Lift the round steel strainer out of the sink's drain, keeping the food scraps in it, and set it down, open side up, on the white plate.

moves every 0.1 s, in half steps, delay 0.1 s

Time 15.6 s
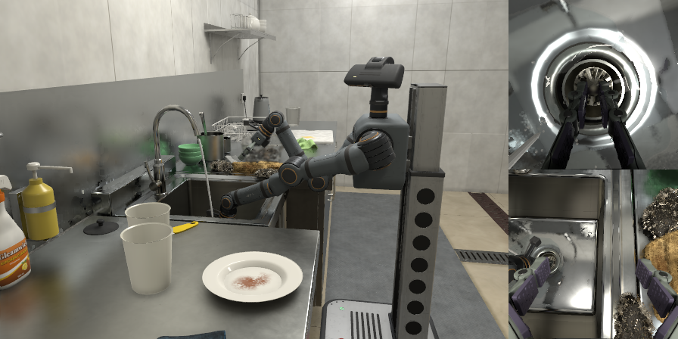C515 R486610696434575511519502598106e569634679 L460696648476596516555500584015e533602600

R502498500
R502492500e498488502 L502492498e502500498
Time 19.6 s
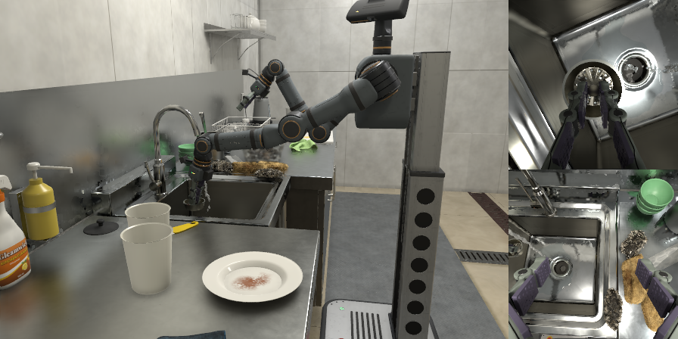C515 R486556696434575511519502598106e570580679 L439629612476596517556499583015e530559581

L468442366
L477440364498504500500
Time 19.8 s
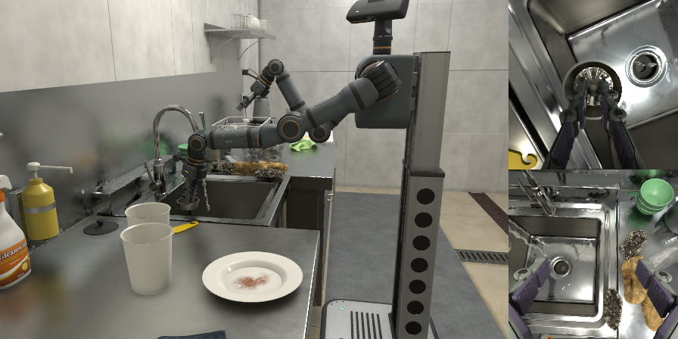C515 R486556696434575511519502598106e570580679 L436625601476596517557500582015e529560575

L485438363
L491434363500504500500
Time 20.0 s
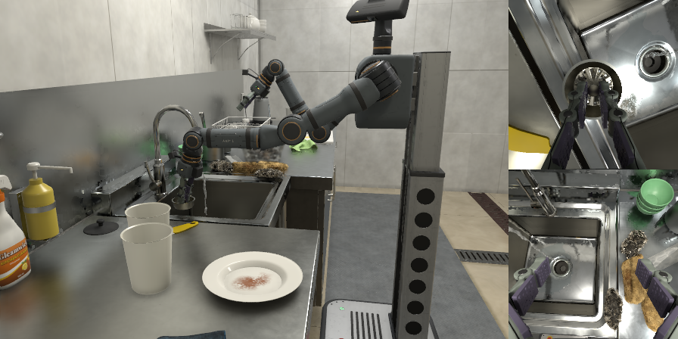C515 R486556696434575511519502598106e570580679 L434620590476596517558500582015e528560569

L499434366500504500500
L508432368500504500500
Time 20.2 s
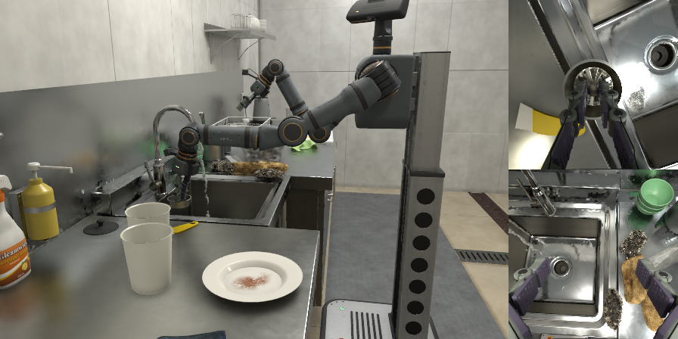C515 R486556696434575511519502598106e570580679 L433614579476596517559500581015e528561563

L516430369500504500500
L524426371500506500500
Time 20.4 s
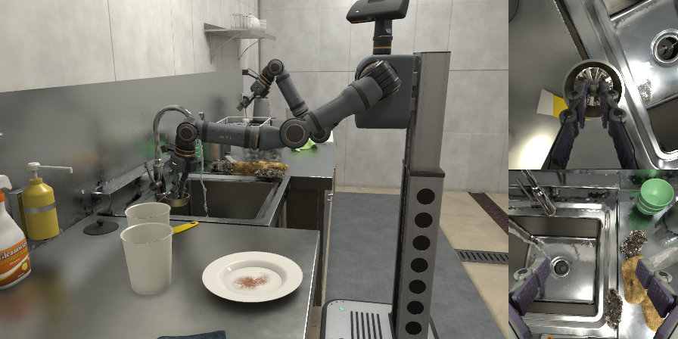C515 R486556696434575511519502598106e570580679 L434609569476596517559500580015e529561557

L532424374500506498500
L540422378500508498500
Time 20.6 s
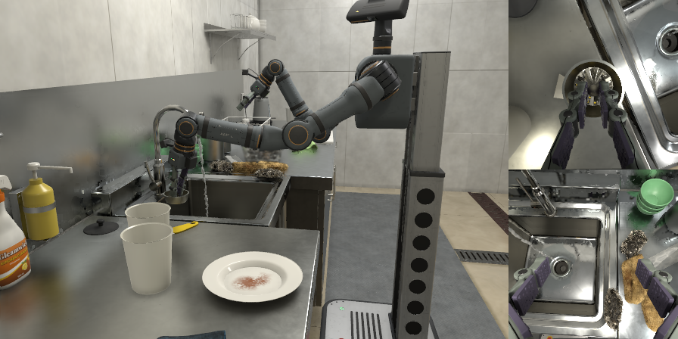C515 R486556696434575511519502598106e569580679 L435603559476595518561500579015e530561550

L548422381500508498500
L557422385500510500500
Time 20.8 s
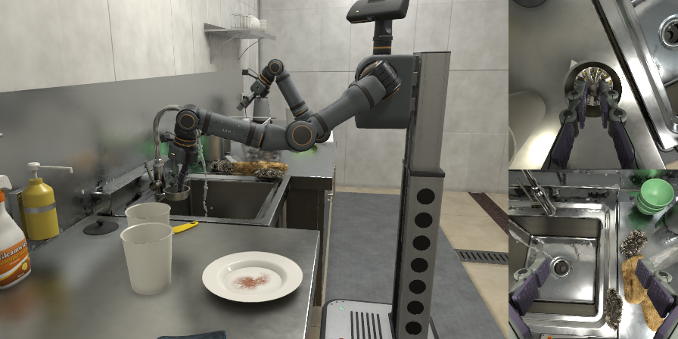C515 R486556696434575511519502598106e569580679 L439596549477596519563500578015e531561543

L565422388500510500500
L573426392500512498500
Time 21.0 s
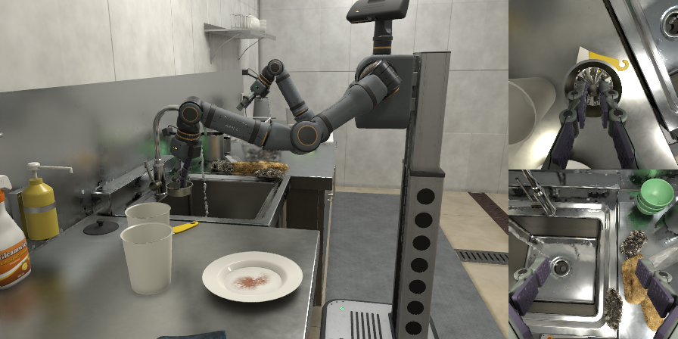C515 R486556696434575511519502598106e569580679 L443590540477595519565500576015e534561535

L579430393500514498500
L585444391500518498500
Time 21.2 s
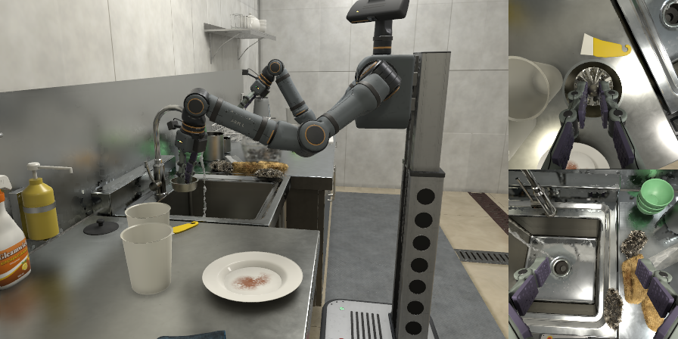C515 R486556696434575511519502598106e569580679 L449584531478596520567500574015e538559527

L587462387500524498500
L581498385500528498500
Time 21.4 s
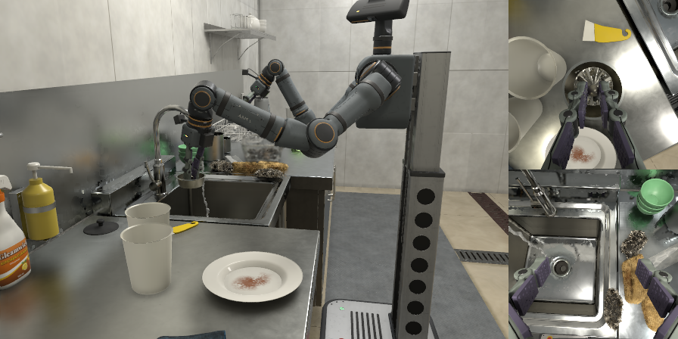C515 R486556696434575511519502598106e569580679 L456580523479596521571500570015e543557519

L572530382500532498500
L564558382500532498500
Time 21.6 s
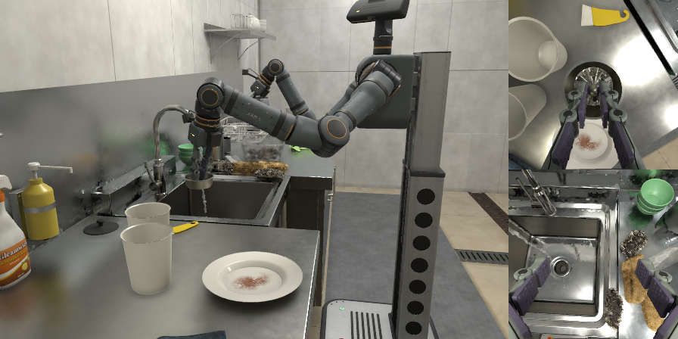C515 R486556696434575511519502598106e569580679 L461581513482596522577500564015e548555511

L560570384500532500500
L564572384500530500500
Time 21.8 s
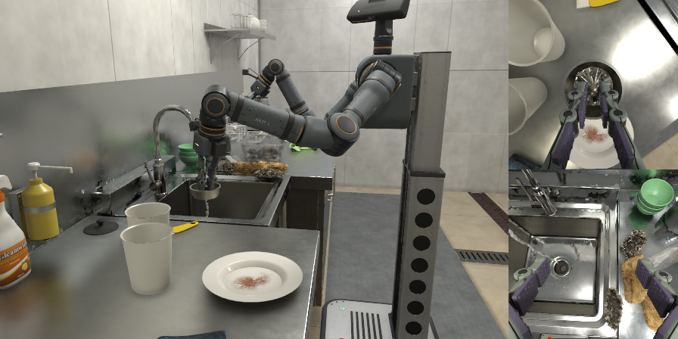C515 R486556696434575511519502598106e569580679 L466587504484596525583499556015e552553507

L569568384500528500500
R504500502 L577560387498528500500
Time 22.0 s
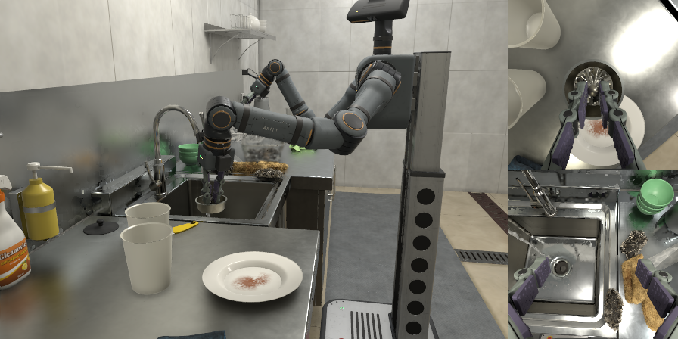C515 R485556696434575511519502598106e569580679 L471593494486595526587499549015e556551504

L585556389498528500500
L589560397498528500500
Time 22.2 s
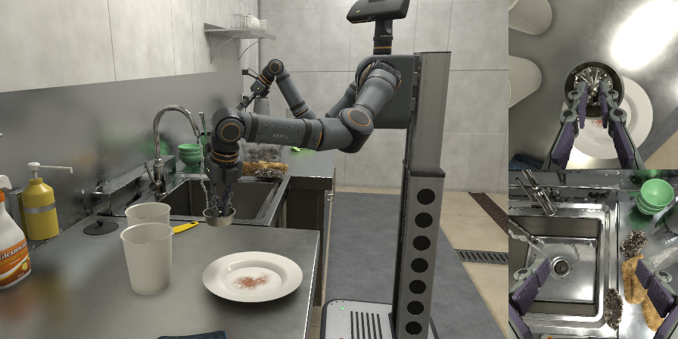C515 R486556696434575511519502598106e569580679 L477597485488596527591499542015e559549501

L590570408498524500500
L581580427498518500500
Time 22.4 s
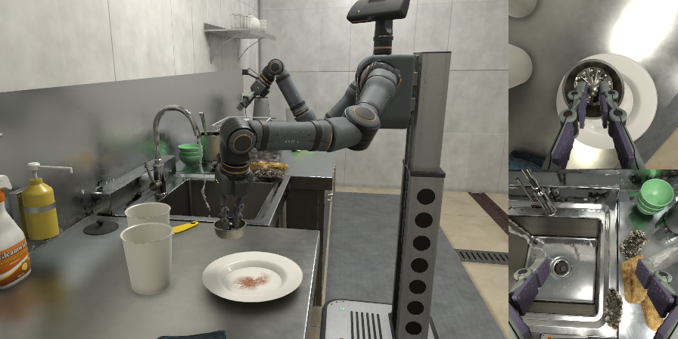C515 R486556696434575511519502598106e569580679 L484602477490595528594499535015e562547499

L569584448498512500500
L554576469
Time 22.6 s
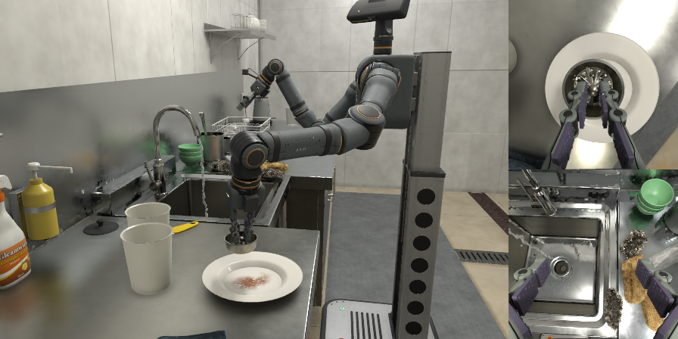C515 R486556696434575511519502598106e569580679 L489609472491596528595499531015e564548498

L539562484500504500500
L526540494
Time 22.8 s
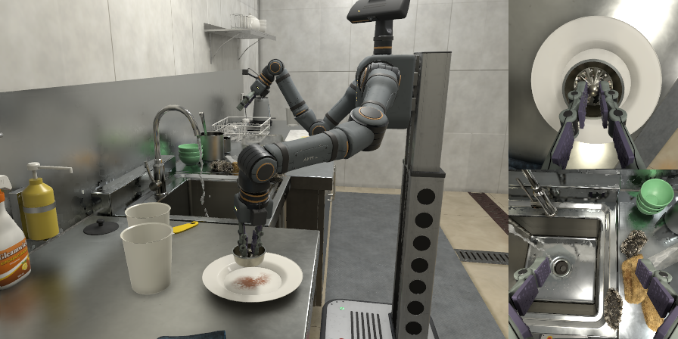C515 R486556696434575511519502598106e569580679 L493615470492596528595499530015e566549498

hold
hold
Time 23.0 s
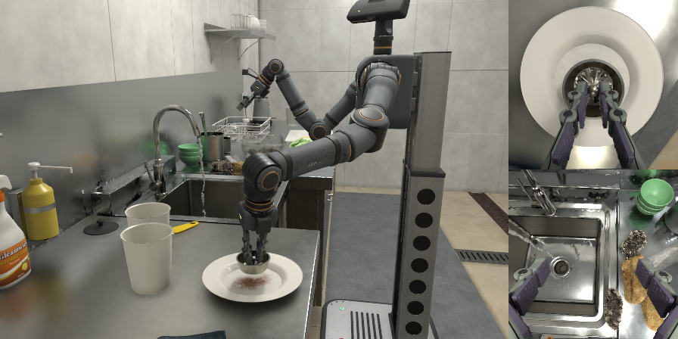C515 R486556696434575511519502598106e569580679 L494617470492596529595499530015e566549498

hold
hold
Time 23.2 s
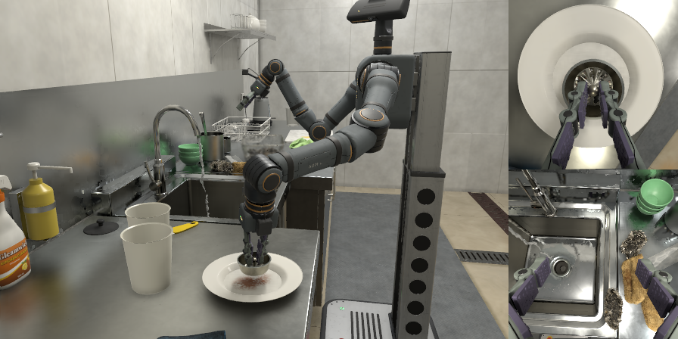C515 R486556696434575511519502598106e569580679 L494618470492596528595499530015e566549498

hold
hold
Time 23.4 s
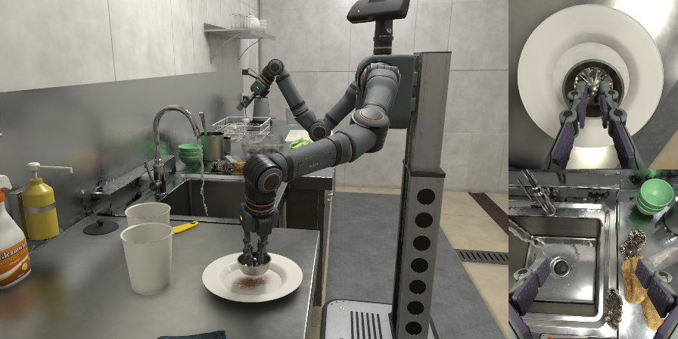C515 R486556696434575511519502598106e569580679 L494618470492596528595499530015e566549498

L502498506
hold
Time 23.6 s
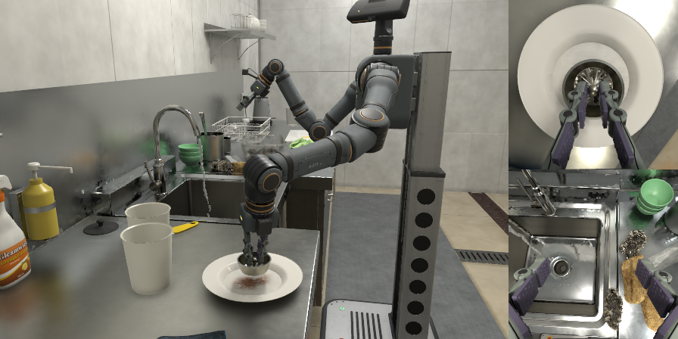C515 R486556696434575511519502598106e569580679 L494618470492596528595499530015e566549498

L504500506
L504500504
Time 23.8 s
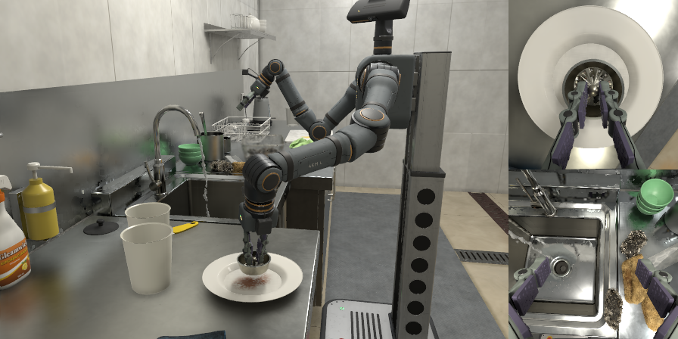C515 R486556696434575511519502598106e569580679 L494617470492596528595499530015e567549497

hold
hold
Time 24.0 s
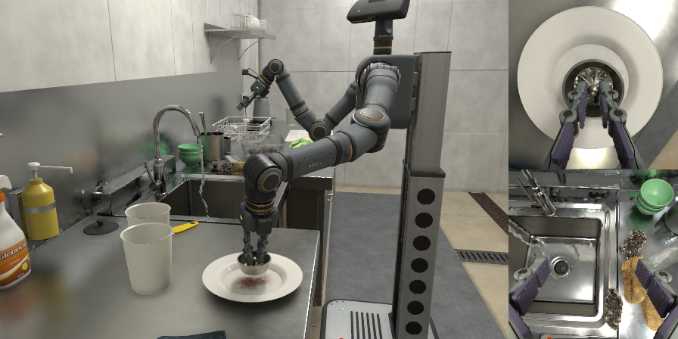C515 R486556696434575511519502598106e569580679 L494618470492596528595499530015e567549497

hold
hold
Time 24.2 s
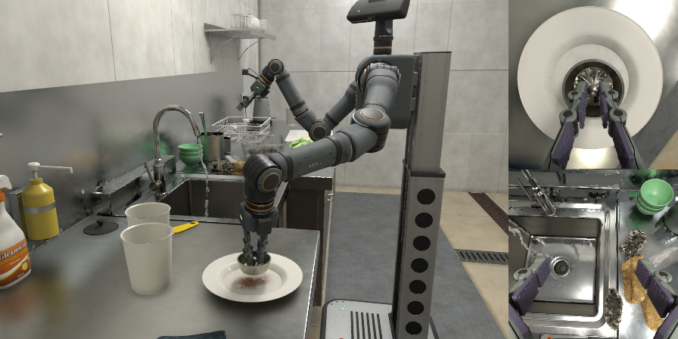C515 R486556696434575511519502598106e569580679 L494618470492596528595499530015e567549497

hold
hold
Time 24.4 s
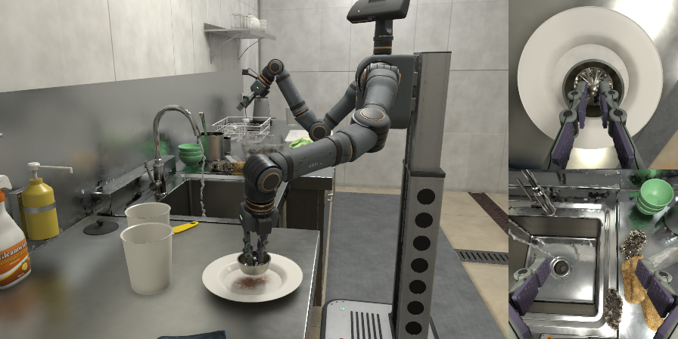C515 R486556696434575511519502598106e569580679 L494618470492596528595499530015e567549497

hold
hold
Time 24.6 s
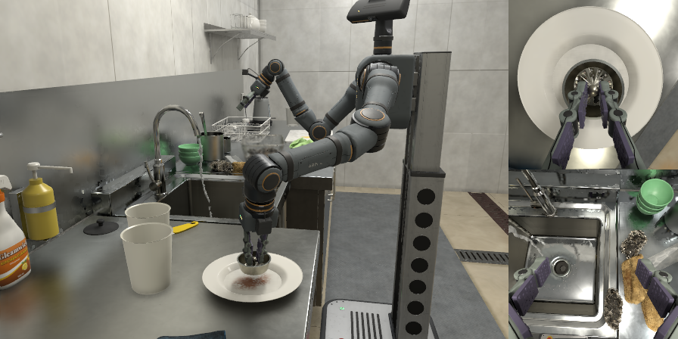C515 R486556696434575511519502598106e569580679 L494618470492596528595499530015e567549497

hold
hold
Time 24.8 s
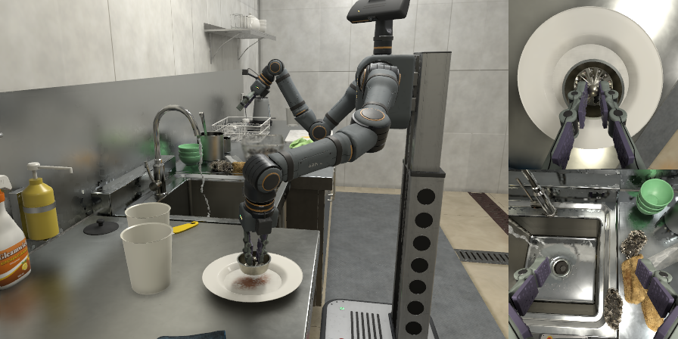C515 R486556696434575511519502598106e569580679 L494618470492596528595499530015e567549497

hold
hold
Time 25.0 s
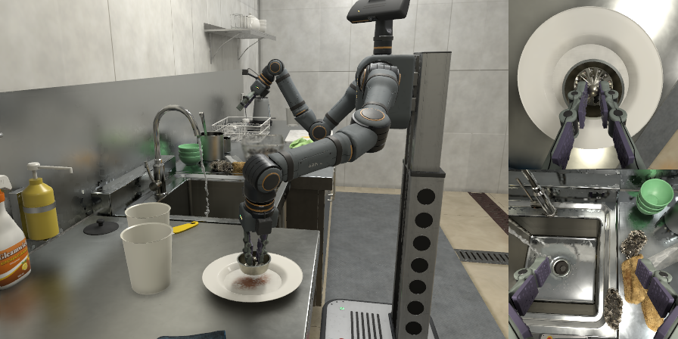C515 R486556696434575511519502598106e569580679 L494618470492596528595499530015e567549497

hold
hold
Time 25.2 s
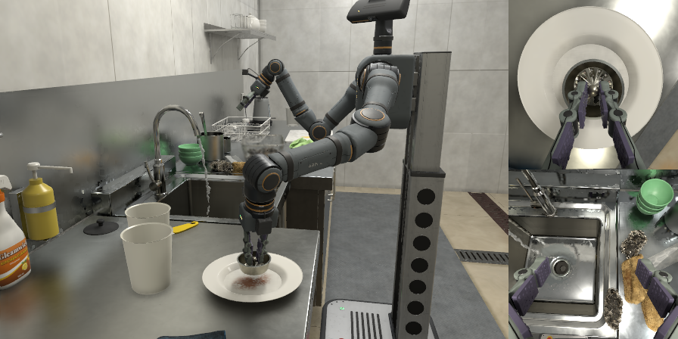C515 R486556696434575511519502598106e569580679 L494618470492596528595499530015e567549497

hold
hold
